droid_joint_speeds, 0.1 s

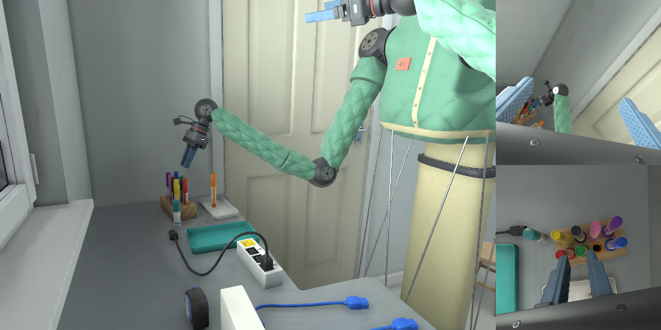R joints 27 -6 16 99 -3 -100 157, 859 -319 192, 42 6 -90, 14 -99 0, 22. L joints 49 51 -31 144 61 -43 -132, 580 78 659, 52 -85 -7, -78 -51 36, 110. Torso joints 836. Camera 1083 837 503, -36 -89 -26, -93 38 0

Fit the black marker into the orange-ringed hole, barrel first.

[0.17, 0.01, 0.00, -0.33, 0.00, 0.18, 0.03, 0.80, 0.01, 0.00, 0.00, 0.00, 0.00, -0.01, 0.01, 0.00, -0.003]
